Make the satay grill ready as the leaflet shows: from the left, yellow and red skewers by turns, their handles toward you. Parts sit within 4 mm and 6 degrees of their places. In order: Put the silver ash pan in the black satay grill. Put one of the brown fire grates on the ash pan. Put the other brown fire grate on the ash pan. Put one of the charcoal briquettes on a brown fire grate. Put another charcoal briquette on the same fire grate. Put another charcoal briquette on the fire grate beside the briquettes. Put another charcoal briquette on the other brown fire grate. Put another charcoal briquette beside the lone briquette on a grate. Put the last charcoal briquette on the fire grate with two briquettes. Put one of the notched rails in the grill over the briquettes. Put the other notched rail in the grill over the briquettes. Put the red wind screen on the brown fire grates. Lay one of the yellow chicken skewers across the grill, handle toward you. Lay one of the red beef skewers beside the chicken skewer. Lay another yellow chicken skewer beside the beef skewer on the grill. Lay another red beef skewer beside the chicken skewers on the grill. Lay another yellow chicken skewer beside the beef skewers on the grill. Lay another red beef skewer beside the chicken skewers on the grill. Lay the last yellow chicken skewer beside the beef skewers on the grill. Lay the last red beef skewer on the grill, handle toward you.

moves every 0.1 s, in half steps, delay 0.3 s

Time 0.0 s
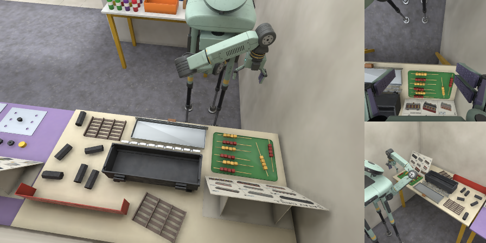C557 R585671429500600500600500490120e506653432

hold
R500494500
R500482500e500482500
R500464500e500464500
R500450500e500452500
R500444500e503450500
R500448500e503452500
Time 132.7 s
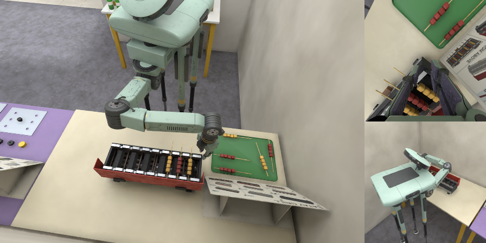C557 R533710345499600500546501411026e444650357

R596562526500558497500
R593558524500554497500
R572544518498540499500
R546530513498526499500
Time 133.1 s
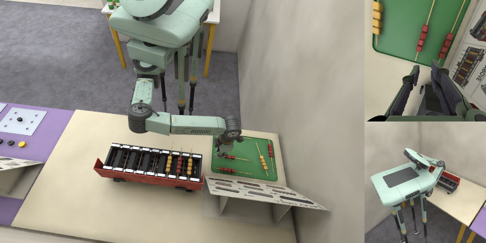C557 R555724351499600500503500400026e465654355

R524514506500514497500
hold
hold
hold
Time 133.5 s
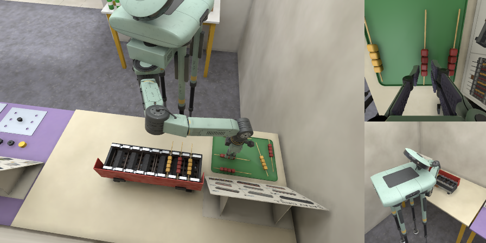C557 R566730354500600500482500402026e477657356

R494512501
R493522502
R494534501
R500540500
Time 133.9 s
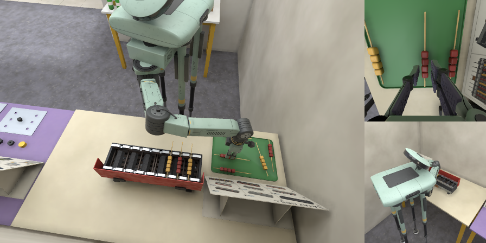C557 R566730354500600500481500402026e476657355

R500536500
R500528500
R500514500
hold
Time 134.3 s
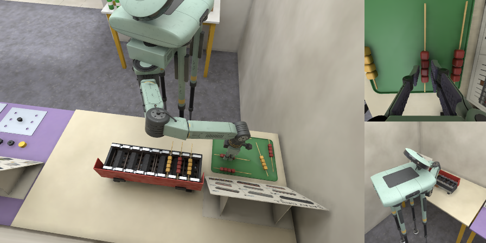C557 R565739354500600500481500402026e476661354

R500500500499500502500
hold
hold
R500500500500500500489
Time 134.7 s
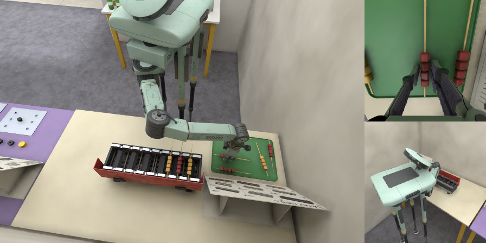C557 R565741354500600500481500402026e476662354

hold
R500500500
hold
R500496500
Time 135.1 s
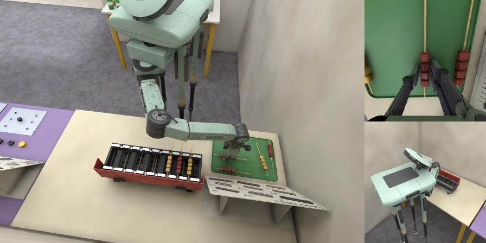C557 R565741354500600500481500402020e477662354

R498474499
R498446499500498500496
R491414498500494500500
R478394496500490500500
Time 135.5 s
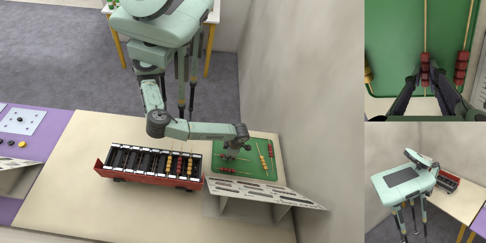C557 R565739354500600500481500402018e476661355

R455388490502478501500
R431396485502466501500e430480496
R408420479502454501500e408498492
R393448475502446501500e397504496
